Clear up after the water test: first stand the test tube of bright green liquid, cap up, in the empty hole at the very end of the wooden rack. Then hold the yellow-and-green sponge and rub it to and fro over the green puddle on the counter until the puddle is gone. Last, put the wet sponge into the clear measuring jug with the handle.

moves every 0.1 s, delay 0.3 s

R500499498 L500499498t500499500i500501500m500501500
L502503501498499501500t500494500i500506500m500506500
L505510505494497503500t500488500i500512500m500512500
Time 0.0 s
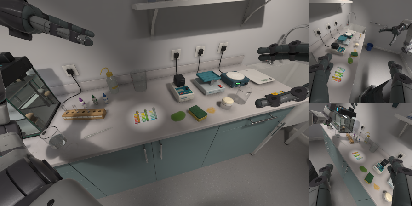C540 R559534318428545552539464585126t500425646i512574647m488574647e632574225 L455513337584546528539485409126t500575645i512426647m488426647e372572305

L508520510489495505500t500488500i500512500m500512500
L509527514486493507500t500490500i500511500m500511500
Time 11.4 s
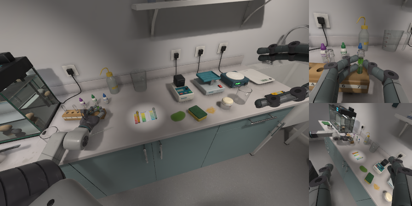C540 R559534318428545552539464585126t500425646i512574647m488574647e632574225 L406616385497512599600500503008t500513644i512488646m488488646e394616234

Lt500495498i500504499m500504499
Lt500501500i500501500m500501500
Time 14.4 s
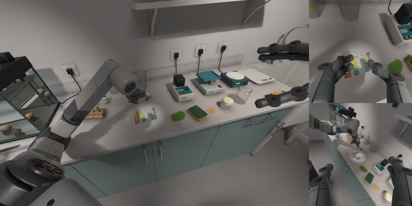C540 R559534318428546552539464585126t500425646i512574647m488574647e632574225 L477599381510583556599490498036t500528646i512474646m488474646e392596316

L560504489499491501500e555483531
L560505488500490502500e557480527
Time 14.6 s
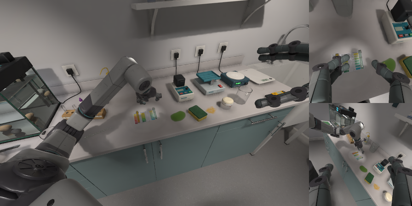C540 R559534318428546552539464585126t500425646i512574647m488574647e632574224 L489599380507585552599490503057t500538646i512464647m488463647e402595324

L560507487501490503500e560479523
L559507487502489503500e562476518
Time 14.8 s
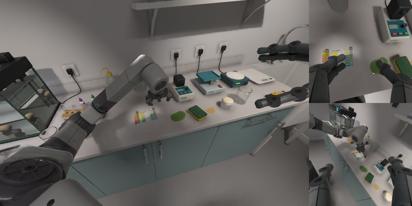C540 R559534317428545552539464585126t500425646i512574647m488574647e631574224 L501600379503586551599491509073t500546646i512456647m488455647e413592332

L558509487503488503500e564474512
L559509487503488503500e567471506
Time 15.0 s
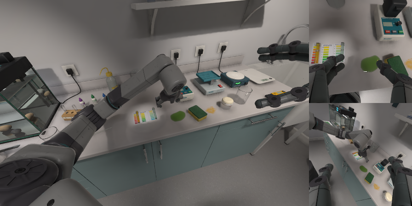C540 R559534317428545552539464585126t500425646i512574647m488574647e631574224 L513602376497586551598493517076t500547646i512454647m488454646e424588338

L559509487503488503500e569469500
L557508487503488503500e569469493
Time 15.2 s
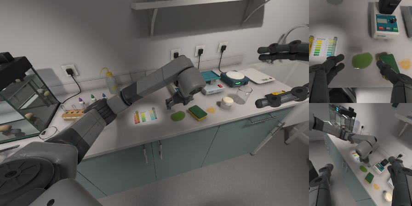C540 R559534317428545552539464585126t500425646i512574647m488574647e631574224 L524603374491585552597495525076t500547646i512454646m488454646e436583342

L554508488503489503500e567470486
L543506490503491502500e556475483
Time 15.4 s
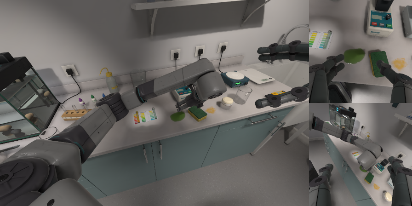C540 R559534317428545552539464585126t500425646i512574647m488574647e631574224 L537606372484583553594497533076t500547646i512454646m488454646e450577343

L528504493502494501500e539482485
L513501497
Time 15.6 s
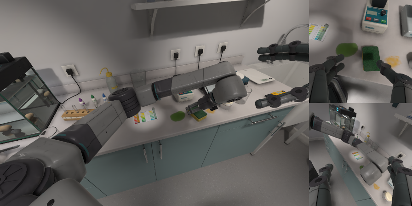C540 R559534317428545552539464585126t500425646i512574647m488574647e631574224 L548607370477582553591499541076t500547646i512454646m488454646e464571343

L503499499
hold
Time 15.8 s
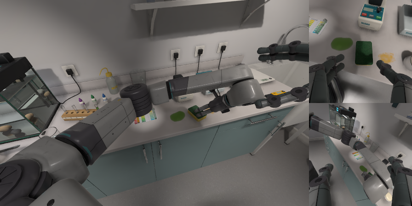C540 R559534317428545552539464585126t500425646i512574647m488574647e631574224 L556609368472580553588500547076t500547646i512454646m488454646e476565339

L498499500500500500500
hold
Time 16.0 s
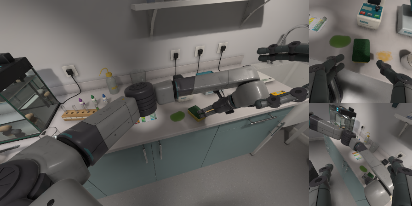C540 R559534317428545552539464585126t500425646i512574647m488574647e631574224 L559609368471580553588500548076t500547646i512454646m488454646e481563337

hold
hold
